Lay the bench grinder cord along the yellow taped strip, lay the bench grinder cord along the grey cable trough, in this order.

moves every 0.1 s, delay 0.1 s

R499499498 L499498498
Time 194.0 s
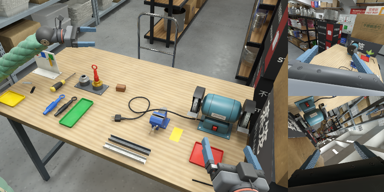C542 R553624343501507600404474503110e504727244 L442624495599507511510510401110e283689492

R499497498 L499496499
R499492499e500494503 L499491499e500488502
R500485499e500486503 L499484498e500481501
R499478498e500480502 L499477498e500474501
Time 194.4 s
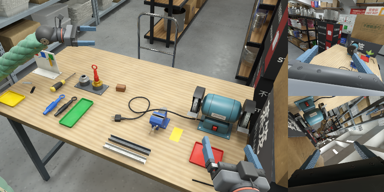C542 R553621343501507600404474503110e504724245 L442621495599507511510510401110e283686492

R499473498e502476502 L499473498e501470503
R499473498e502476503 L499473498e501470503
R500474499e501477503 L500474498e501471502
R500475499e500477503 L500474499e501471502
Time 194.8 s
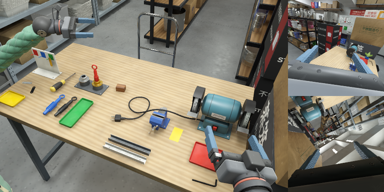C542 R553610343501507600404474503110e504714245 L442611495599507511510510401110e283676492

R499474498e501476503 L499473499e500470502
R499478498e500479502 L498477498e500473501
R499477498e500479502 L499476498e500473502
R499478498e500480502 L499477498e501474502
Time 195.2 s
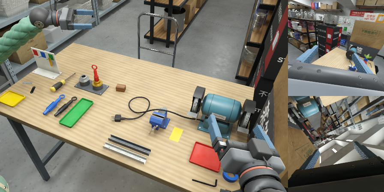C542 R553601343501507600404474503110e504704244 L442601495599507511510510401110e283667492

R499478498e500480503 L499478498e500474502
R500479498e500480503 L499478498e500474501
R500477498e500479503 L500476498e500472502
R499480498e499481502 L499480498e500476501
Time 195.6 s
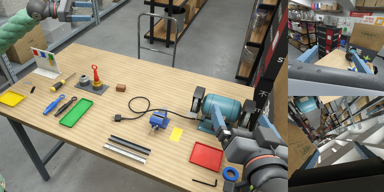C542 R553592343501507600404474503110e504695245 L442592495599507511510510401110e283658493

R499485499e497485502 L499485498e499480500
hold
hold
hold
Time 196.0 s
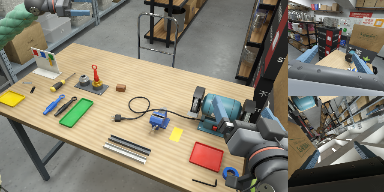C542 R553589343501507600404474503110e503692244 L442589495599507511510510401110e282655492

hold
hold
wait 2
L500499499
L501501499
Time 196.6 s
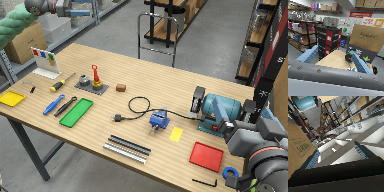C542 R553589343501507600404474503110e504692244 L442589495599507511510510401110e282655492

L502503500501500501500e503496502
L502504500501500502500e504498503
L503506500501500502500e505498503
L504508500501501502500e505499502
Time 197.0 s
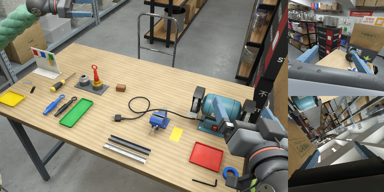C542 R553589343501507600404474503110e504692244 L443591496599509511510511401110e284656492

L505509500501501503500e506499503
L506511500501500503500e507500503
L507513499502500503500e507500503
L508513499502501503500e508500503
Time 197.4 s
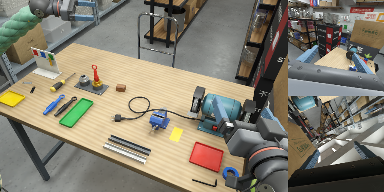C542 R553589343501507600404474503110e504691244 L446596497599512511509512401110e286658492

L509516499502502504500e510501503
L510517499502502505500e511502504
L511518499503502505500e512502504
L512520497503502505500e513503504
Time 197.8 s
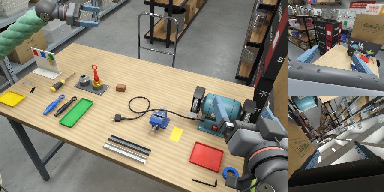C542 R553589343501507600404474503110e504692244 L450604497598518509506516401110e290661493

L514521496503502505500e515503504
L514521495503503506500e516503504
L515522494504503506500e518504504
L516523492504504506500e519503505
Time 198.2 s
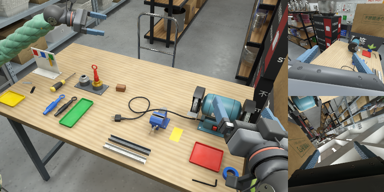C542 R553589343501507600404474503110e503691244 L456613496596526506501520402110e296664494

L518524491504504506500e521505505
L518524490505505507500e523505505
L519525487505505507500e525506504
L520525486505506507500e527506504
